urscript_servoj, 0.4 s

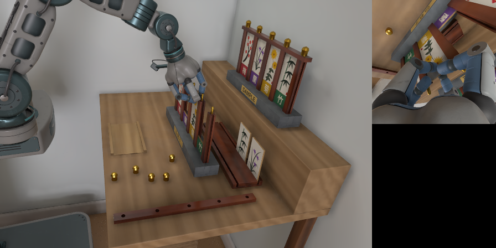R joints 77 -88 23 95 8 36 9, 612 -107 193, 44 -3 -90, 89 -8 45, 0, tips 0 1 152, 21 0 125, 0 18 162, -21 0 125. Torso joints 588. Base. Camera 250 -878 595, 35 79 -50, 93 -36 9
servoj([1.3480, -1.5299, 0.3970, 1.6557, 0.1364, 0.6355, 0.1598])
rq_move(255)
set_thumb([0.000, 0.001, 0.152])
set_index([0.021, 0.000, 0.125])
set_middle([0.000, 0.018, 0.162])
set_ring([-0.021, 0.000, 0.125])
set_torso([0.588])
set_base([0.000, 0.000, 0.0000])

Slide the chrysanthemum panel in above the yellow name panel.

rq_move(215)
set_thumb([0.000, -0.021, 0.162])
set_middle([0.000, 0.024, 0.162])
set_base([0.000, 0.000, -0.0004])
